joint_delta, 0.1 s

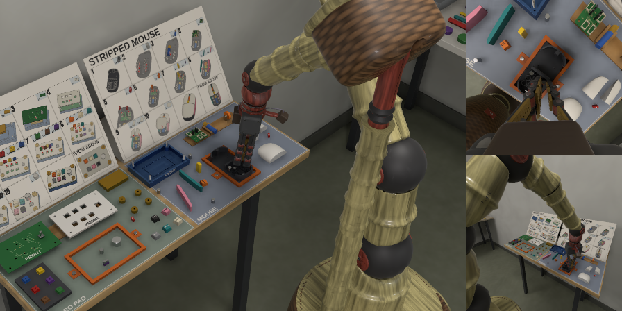R joints 5 6 29 99 5 41 -59, 560 -25 33, 7 5 -100, 78 -63 2, 11. Torso joints 46. Base. Camera -556 874 1327, 59 -46 -67, -57 -82 6

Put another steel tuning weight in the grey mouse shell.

R500500500500500500500513
